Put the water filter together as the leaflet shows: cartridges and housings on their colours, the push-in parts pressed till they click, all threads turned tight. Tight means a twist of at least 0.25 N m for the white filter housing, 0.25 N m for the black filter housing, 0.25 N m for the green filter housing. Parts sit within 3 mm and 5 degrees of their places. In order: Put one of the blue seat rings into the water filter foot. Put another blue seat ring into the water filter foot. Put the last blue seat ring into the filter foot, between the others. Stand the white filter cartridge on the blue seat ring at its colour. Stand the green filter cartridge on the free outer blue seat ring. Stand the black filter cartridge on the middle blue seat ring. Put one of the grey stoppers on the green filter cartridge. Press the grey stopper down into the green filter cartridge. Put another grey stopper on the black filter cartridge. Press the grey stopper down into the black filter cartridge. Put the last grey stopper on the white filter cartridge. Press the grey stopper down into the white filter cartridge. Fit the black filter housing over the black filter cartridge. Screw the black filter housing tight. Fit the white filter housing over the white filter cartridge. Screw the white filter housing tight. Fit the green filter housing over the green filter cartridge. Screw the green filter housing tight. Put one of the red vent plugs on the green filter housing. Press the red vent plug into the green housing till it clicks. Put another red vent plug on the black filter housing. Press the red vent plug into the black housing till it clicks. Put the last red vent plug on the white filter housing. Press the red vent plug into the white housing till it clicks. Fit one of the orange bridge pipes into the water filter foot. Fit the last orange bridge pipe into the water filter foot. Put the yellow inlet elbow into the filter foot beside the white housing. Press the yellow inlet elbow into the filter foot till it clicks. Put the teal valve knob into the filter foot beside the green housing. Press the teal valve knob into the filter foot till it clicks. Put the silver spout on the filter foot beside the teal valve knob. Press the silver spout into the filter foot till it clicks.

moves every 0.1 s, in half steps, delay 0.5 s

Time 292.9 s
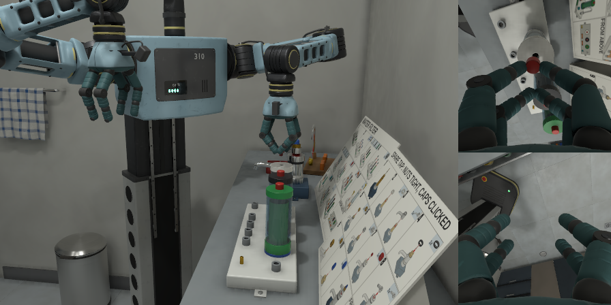C514 R445531445500600500455500411056t519464631i519536631m481536631r481464631e373498459 L532562495501600500592499461012t519512631i519484631m481494628r481507628e574497558

L501500504
hold
hold
L502498503
hold
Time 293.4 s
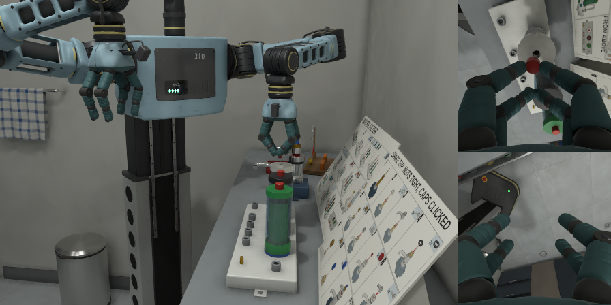C514 R445531445500600500455500411056t519464631i519536631m481536631r481464631e373498459 L532562495500600500592500461012t519512631i519484631m481494628r481507628e574497558

Lt500491497i500517493
L500500503
L502506503
L505514504
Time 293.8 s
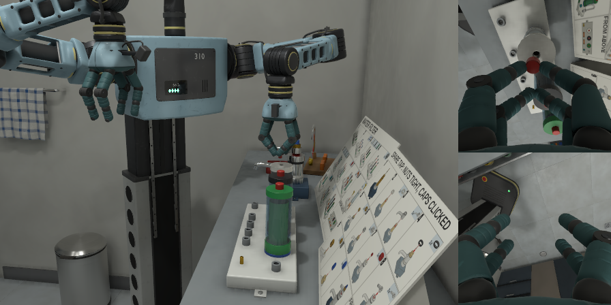C514 R445531445500600500455500411056t519464631i519536631m481536631r481464631e373498459 L532562495500600500592500461012t519512631i519484631m481494628r481507628e574497558

L508522504498500501500e501506502
L505524504e501504502
L502524503
L502522503
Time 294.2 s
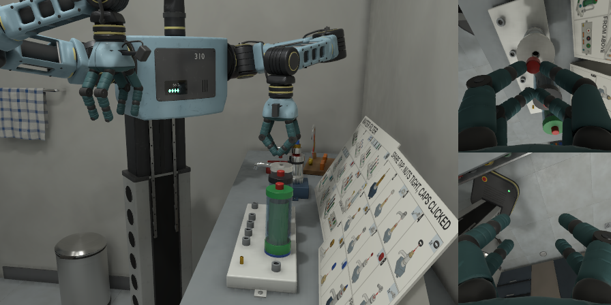C514 R445531445500600500455500411056t519464631i519536631m481536631r481464631e373498459 L533562495500600500592500461012t519513631i519484631m481494628r481507628e574497558

L500516503
L500508503
hold
hold
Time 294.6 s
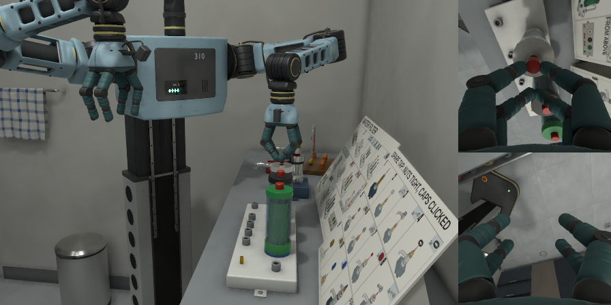C514 R445531445500600500455500411056t519464631i519536631m481536631r481464631e373498459 L534566495500600500592500461012t519513631i519484631m481494628r481507628e575498559

hold
Lt500495499i500509497m500503499r500497499
Lt500501500i500501500m500501500r500501500
Lt500502500i500498500m500498500r500502500
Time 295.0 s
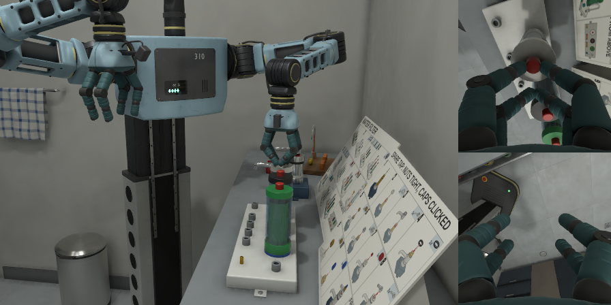C514 R445531445500600500455500411056t519464631i519536631m481536631r481464631e373498459 L534569495500600500592500461012t519513631i519484631m481494628r481507628e575499559

L501496502t500504499i500496500m500496500r500504500
L501482502t500507500i500493500m500490501r500508501
L496468505t500506500m500489502r500509502
L479470512i500499500m500490502r500509502
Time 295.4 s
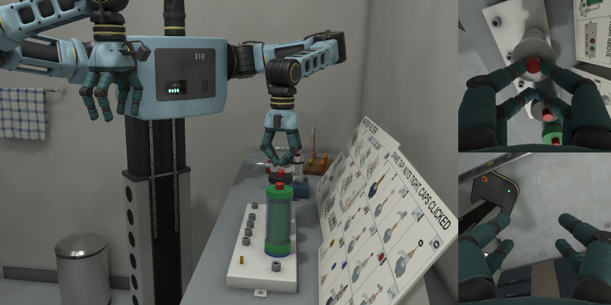C514 R445531445500600500455500411056t519464631i519536631m481536631r481464631e373498459 L534569495500600500592500461013t519513632i519484631m481494628r481507628e575499559

L462482519r500506502
L466498517m500496501r500504501
L480506509
L493516505
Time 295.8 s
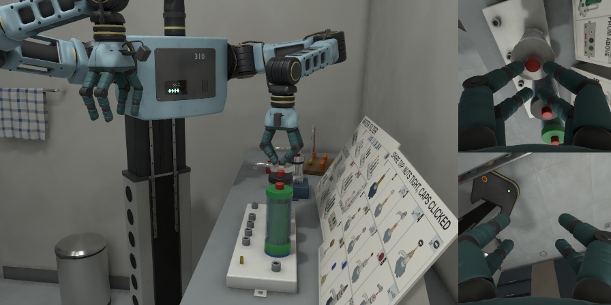C514 R445531445500600500455500411056t519464631i519536631m481536631r481464631e373498459 L534567495500600499592500461024t519519631i519479631m481488629r481512629e575499559

L500522503
L502528503
L501532504m500499500r500501500
L499534506
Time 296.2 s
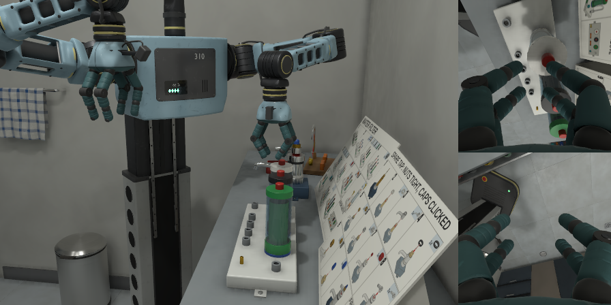C514 R445531445500600500455500411056t519464631i519536631m481536631r481464631e373498459 L528565498500600499592500461026t519521631i519479631m481480631r481520631e574497558

L498532504
L501520504
L501506504
L501488504t500502503
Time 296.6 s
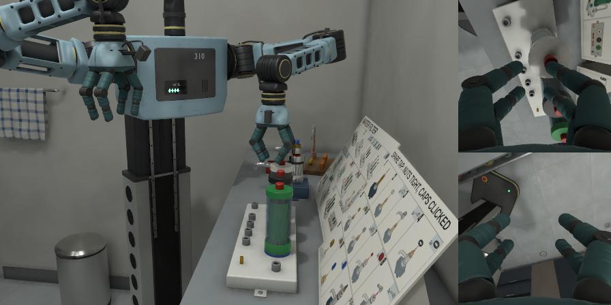C514 R445530445500600500455500411056t519464631i519536631m481536631r481464631e373498459 L528567497501600499592498461025t519520630i519479631m481480631r481520631e574498557

L499474506
L499474506t500503502
Lt500499500
Lt500499499
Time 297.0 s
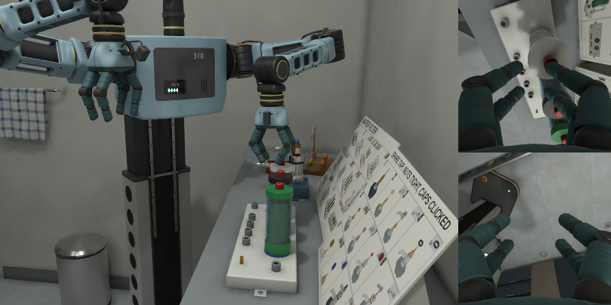C514 R444531445500600500455500411056t519464631i519536631m481536631r481464631e373498459 L528567497503600500592497461025t518520629i519479631m481479631r481521631e574498556

hold
hold
L510478515t500499500i500502500m500501500
L523460535t500495499i500507498m500506499r500495499
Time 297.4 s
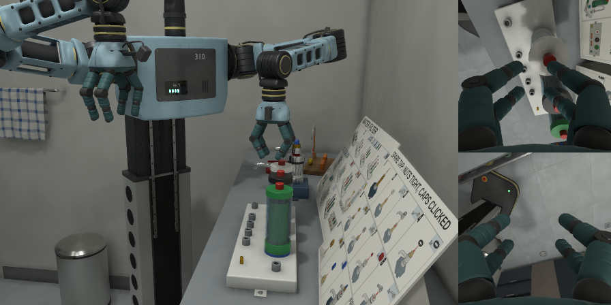C514 R445531445500600500455500411056t519464631i519536631m481536631r481464631e373498459 L528564498500600500592500461028t518522632i519479631m481479631r481521631e574497558

L541452564t500499500i500501500m500501500r500501500
L554460590501500502500r500499500e520494608
L562472605502498503500e516506631
L567482612503498505500i500499500e507520642
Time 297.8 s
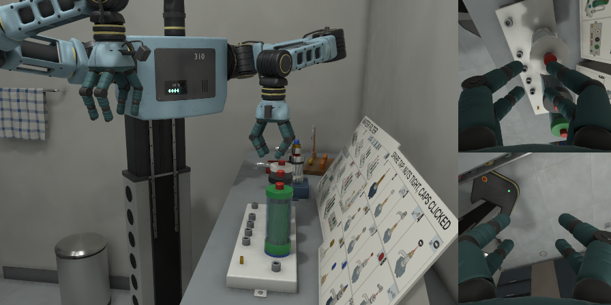C514 R445531445500600501455500411056t519464631i519536631m481536631r481464631e373498459 L529563498500600500592500461026t518521631i519479631m481479631r481521631e575497559

L565492613505498507500e494532641
L564496614505498507500
L562502615503496505500
L562504615505496504500
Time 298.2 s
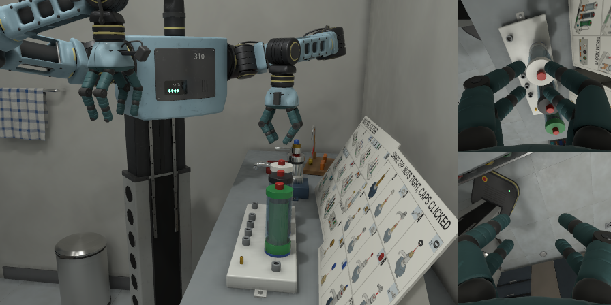C514 R445530445500600501455500411056t519464631i519536631m481536631r481464631e373498459 L536556509499600499592500461022t518519631i519481631m481481631r481520630e577496571

L560508617505498504500
L559512618506498505500
L559516618506498505500
L556518617505498504500e413550591
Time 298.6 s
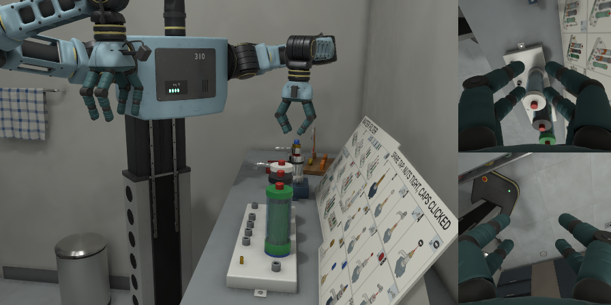C514 R445530445500600501455500411056t519464631i519536631m481536631r481464631e373498459 L548554529495600500593504463023t518520631i519481631m481480631r481519631e577500597

L554520618503498505500e409538576
L553524617503496505500e411512568
L552526618505496507500e415484560
L550530619e420470549
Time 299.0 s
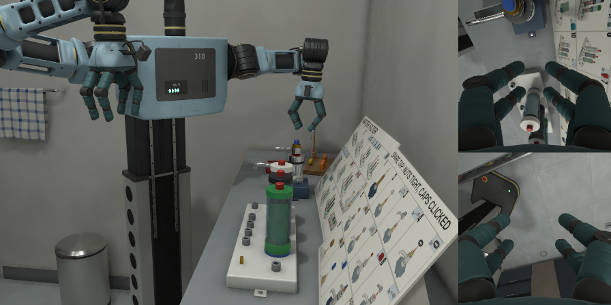C514 R445530445500600501455500411056t519464631i519536631m481536631r481464631e373498459 L559556549492600502593508464023t518520631i519481631m481480631r481519631e567510621

L550532619505498504500e432478536
L547534619505498504500e441490527
L547538619505498504500e452498519
L543542616505498504500e462496515
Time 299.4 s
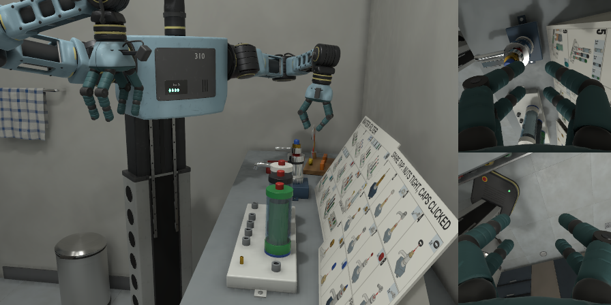C514 R445530445500600500455500411056t519464631i519536631m481536631r481464631e373498459 L569560569488599502593512466023t518520631i519481631m481480631r481519631e551517637

L540548616505498504500e473494510
L539552614503498505500e482498505
L537558611503496505500e488500504
L533566609e496502501
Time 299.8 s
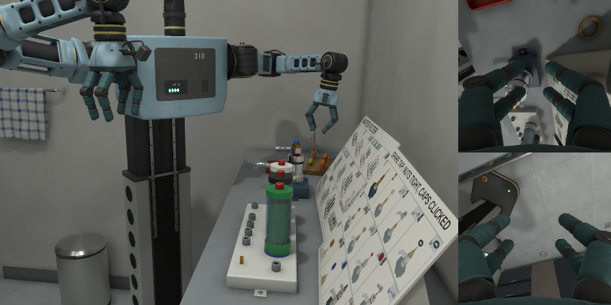C514 R445530445500600500455500411056t519464631i519536631m481536631r481464631e373498459 L580566593484599504593517468023t518520631i519481631m481480631r481519631e536514646

L527576601505498504500e508506497
L524582589505498504500e515512494
L516578564
L509568540503498500500
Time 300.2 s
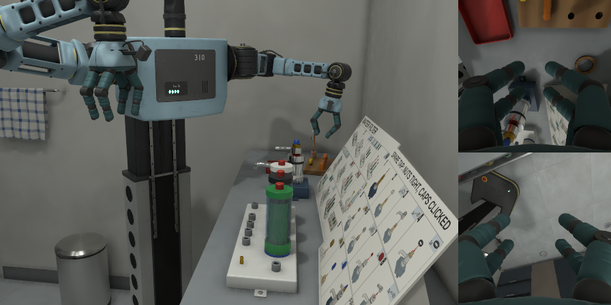C514 R445530445500600500455500411056t519464631i519536631m481536631r481464631e374498459 L586574610481598505593520470023t518520631i519481631m481480631r481519631e532514647

L504542519
L500520507502500499500
L500504503
hold
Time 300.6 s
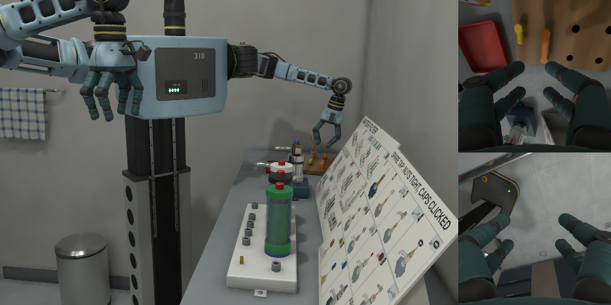C514 R445530445500600500455500411056t519464631i519536631m481536631r481464631e373498459 L592589628477597506593524472023t518520631i519481631m481480631r481519631e534515646

hold
hold
hold
L497500500
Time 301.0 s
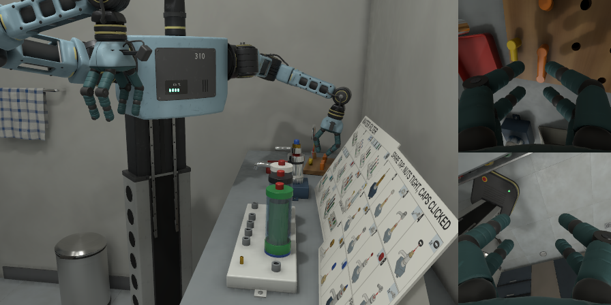C514 R445530445500600500455500411056t519464631i519536631m481536631r481464631e373498459 L592595631477597507593524472023t518520631i519481631m481480631r481519631e536516646

L496500498
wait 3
L498516501500502500500
L498534501500504500500
L497548500
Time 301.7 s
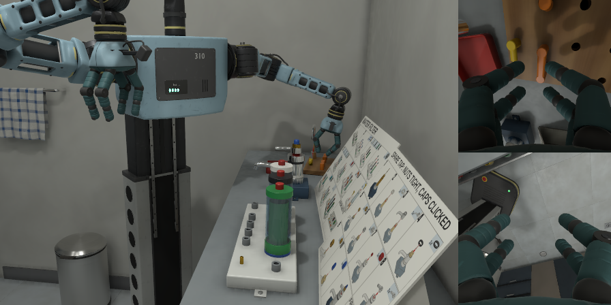C514 R445530445500600500455500411056t519464631i519536631m481536631r481464631e373498459 L592595631477597507593524472023t518520631i519481631m481480631r481519631e536516646

L497552500e514518492
L497546500
L498534501499500498500
L498518501
hold
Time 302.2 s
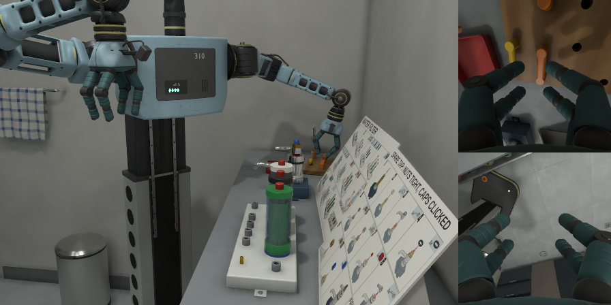C514 R445530445500600500455500411056t519464631i519536631m481536631r481464631e373498459 L592599631477597507592524471023t518520631i519481631m481480631r481519631e537517645

hold
hold
Lt500495500i500505500m500504500r500496500
hold
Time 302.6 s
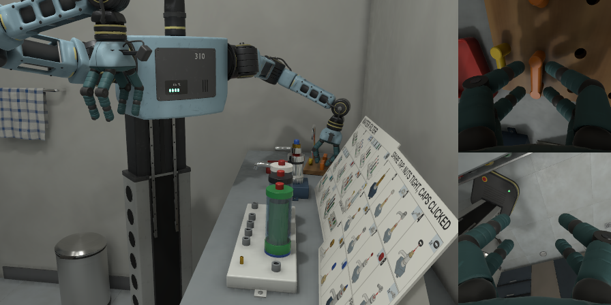C514 R445530445500600500455500411056t519464631i519536631m481536631r481464631e373498459 L592606631477597508592525471023t518520631i519481631m481480631r481519631e539519644

Lt500495500m500504500
L497500500t500495500i500505500m500504500r500496500
Lt500495500i500505500m500504500
Lt500500499i500500499m500504500r500496501
Lt500493497i500511496m500510497r500491497
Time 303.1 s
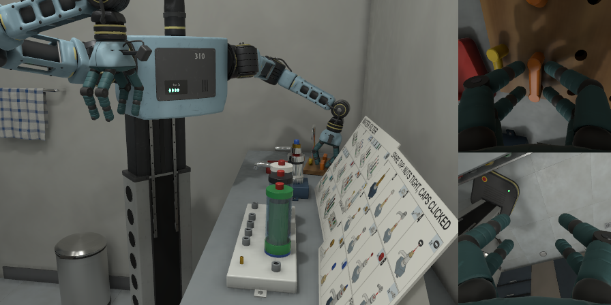C514 R445530445500600500455500411056t519464631i519536631m481536631r481464631e373498459 L592607631477597507592524471017t518516631i519483631m481483631r481517631e539519644

L498498501t500478488i500533480m500531482r500470482
L498486501t500466478i500546462m500544463r500456463
L497472500t500464473i500548454m500546455r500453455
L497452492500506500500t500465474i500547455m500546456r500454456
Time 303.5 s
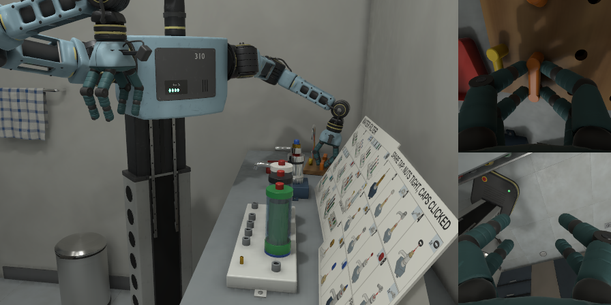C514 R445530445500600500455500411056t519464631i519536631m481536631r481464631e373498459 L592607631477597507593524471012t518513632i519485632m481485631r481515631e539519644

L496438481500516500500t500466475r500455457
L494424457500528500500e487486506
L491414435499538498500
L487412416499542498500
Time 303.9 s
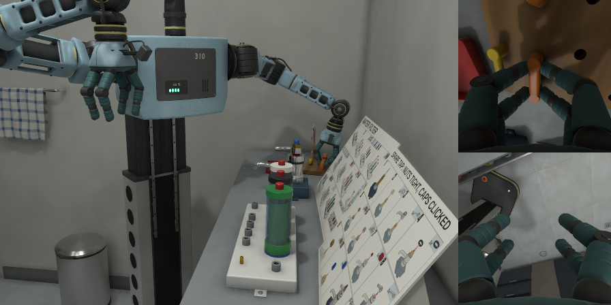C514 R445530445499600500455500411056t519464631i519536631m481536631r481464631e373498459 L592605631477597507593524471007t518511630i519488630m481489630r481512630e538518644

L482416405499546498500
L477422399497546500500e514494495
L475428395497546500500
L471432393497546500500
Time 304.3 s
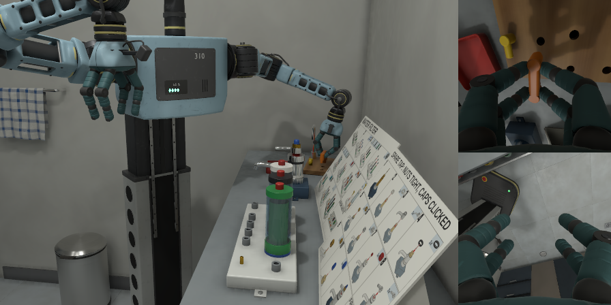C514 R445530445499600500455500411056t519464631i519536631m481536631r481464631e373498459 L592595626478597510589524460007t518511629i519488630m481489630r481512630e536516645

L468434393497546500500
L465436392497546500500
L463438392498546501500
L460442391498546501500
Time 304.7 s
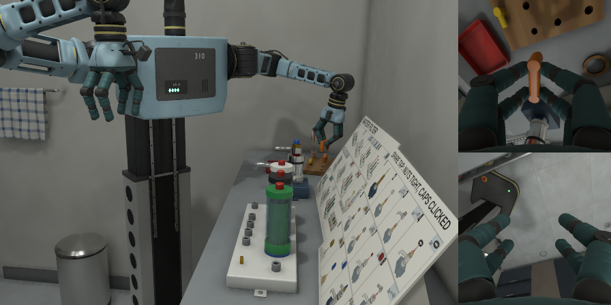C514 R445530445499600500455500411056t519464631i519536631m481536631r481464631e373498459 L589580609483598514575522437007t518511629i519488630m481489630r481512630e536513646

L457444391497546500500
L454446390496546501500
L451448390496546501500
L450450391497546502500
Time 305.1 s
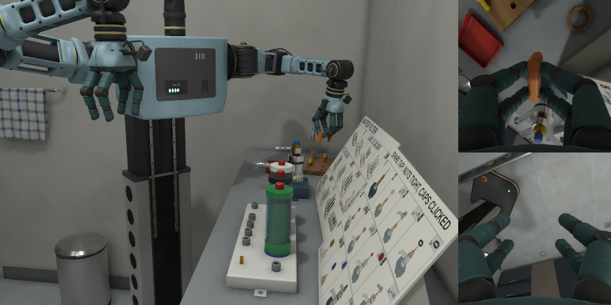C514 R445530445499600500455500411056t519464631i519536631m481536631r481464631e373498459 L583568590489598518554521419007t518511629i519488630m481489630r481512630e543512643

L447452390497546502500
L447454390496546501500
L444456390496546501500
L443458391496546501500
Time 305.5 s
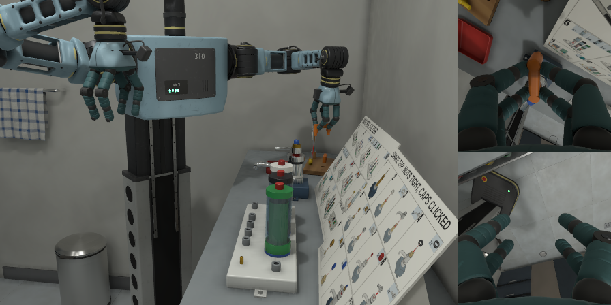C514 R445530445499600500455500411056t519464631i519536631m481536631r481464631e373498459 L576558571495598519529520406007t518511629i519488630m481489630r481512630e555510635

L440460391497546502500e548470373
L438464392497546502500t500466476r500455456
L435466391497546502500
L434470392496546501500e510466368
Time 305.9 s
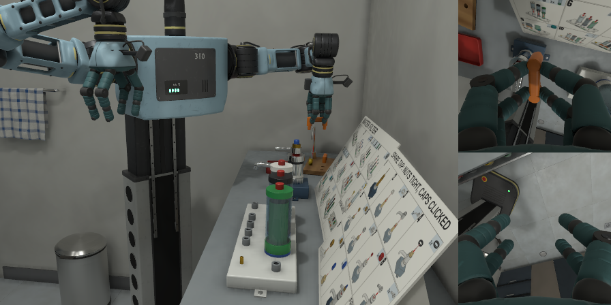C514 R445530445499600500455500411056t519464631i519536631m481536631r481464631e373498459 L566549549501598518498518402007t518511629i519488630m481489630r481512630e572507614

L431474392496546501500e495452371
L431478392496546501500e483450375
L429482393497546502500e473458379
L428490394497546502500e464462383
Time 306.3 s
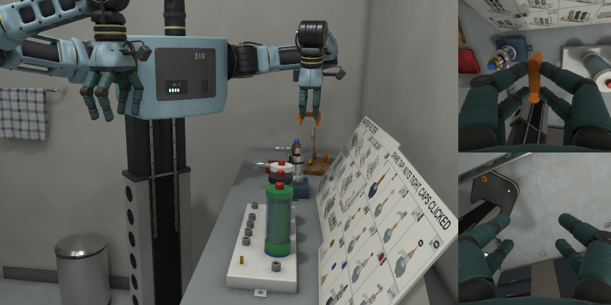C514 R445530445499600500455500411056t519464631i519536631m481536631r481464631e373498459 L557543531504598517474518405007t518511630i519488630m481489630r481512630e578504596

L426498395497546502500e454462390
L426508395495546503500
L426516398495546503500
L426532403495546503500
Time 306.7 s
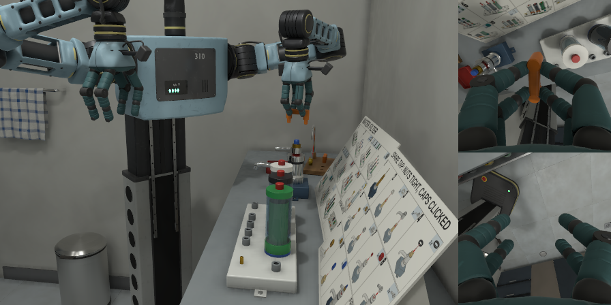C514 R445530445499600500455500411056t519464631i519536631m481536631r481464631e373498459 L543539510509599514445516418007t518511630i519488630m481489630r481512630e577495568

L430546408494546502500
L434566417496548501500
L442582428497548502500
L452600443497546502500t500467477m500545455
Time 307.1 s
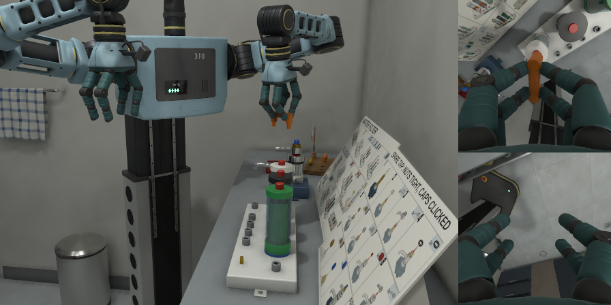C514 R445531445500600500455500411056t519464631i519536631m481536631r481464631e373498459 L530540491510599511424515437007t518511630i519488630m481489630r481512630e568490548

L462610456495546503500
L471616469495546503500
L481616479495544503500
L489606488497540502500
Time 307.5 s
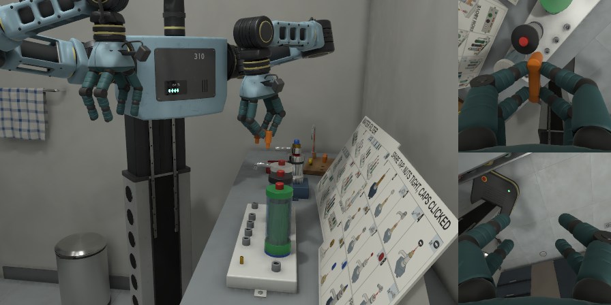C514 R445531445500600500455500411056t519464631i519536631m481536631r481464631e373498459 L518550475512599507409513461007t518511630i519488630m481489630r481512630e557495533

L493592493497534502500
L496580498498530501500
L497572500498526501500
L500562503498522501500
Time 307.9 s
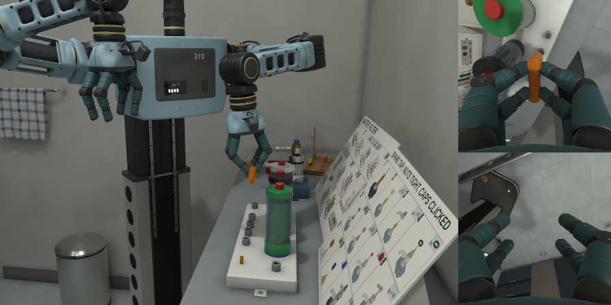C514 R445531445500600500455500411056t519464631i519536631m481536631r481464631e373498459 L512568469511599503402512484007t518511630i519488630m481489630r481512630e553503528

L500550503498516501500
L500532503498510501500
L500514503
hold
